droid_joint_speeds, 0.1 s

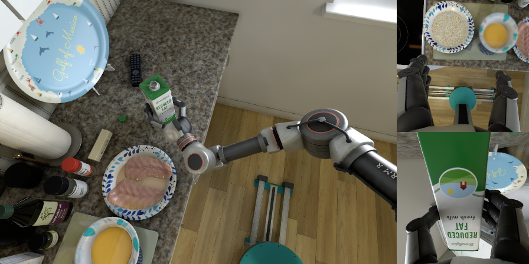R joints 43 51 -72 77 -35 -69 28, 724 -552 140, 77 -64 -1, 64 77 0, 62, tips 0 -42 145, 23 38 147, 0 37 147, -23 36 147. L joints 118 22 -116 103 -94 65 -7, 563 73 241, 43 0 -90, 0 -100 0, 126, tips 0 76 145, 23 -74 147, 0 -74 147, -23 -74 147. Torso joints 820. Camera 505 -274 712, 11 -35 -93, -96 -27 -2

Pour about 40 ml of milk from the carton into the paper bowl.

[0.10, 0.11, 0.12, 0.24, 0.16, -0.01, -0.29, 0.63, 0.000, 0.000, 0.000, 0.000, 0.000, 0.000, 0.000, 0.000, 0.000, 0.000, 0.000, 0.000, -0.01, -0.01, 0.00, -0.03, 0.01, 0.00, -0.01, 0.00, 0.000, 0.000, 0.000, 0.000, 0.000, 0.000, 0.000, 0.000, 0.000, 0.000, 0.000, 0.000, 0.000]
